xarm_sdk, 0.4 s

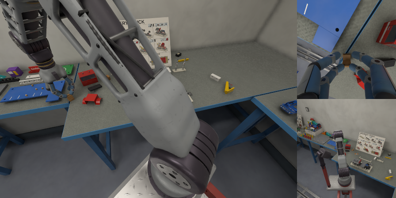R 904 115 850, 0 0 -100, 4 -100 0, 26, tips 18 -22 146, 18 21 146, -18 14 148, -18 -14 148. Base. Camera 299 134 1271, 48 -48 -73, -71 -70 0
arm.set_servo_cartesian([904.2, 114.8, 850.2, -180.0, 0.0, 2.1])
arm.set_gripper_position(178)
arm.move_thumb(18.4, -21.6, 146.3)
arm.move_index(18.4, 20.9, 146.2)
arm.move_middle(-18.4, 14.4, 148.0)
arm.move_ring(-18.4, -13.7, 147.8)
base.move(0.0, 0.0, 0.0)

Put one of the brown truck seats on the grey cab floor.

arm.set_servo_cartesian([902.7, 113.4, 866.1, -180.0, 0.0, 1.8])
arm.move_thumb(18.4, -21.5, 146.3)
arm.move_index(18.4, 20.8, 146.2)
arm.move_middle(-18.4, 12.7, 147.5)
arm.move_ring(-18.4, -10.2, 146.5)
base.move(0.1, 0.2, 0.0)
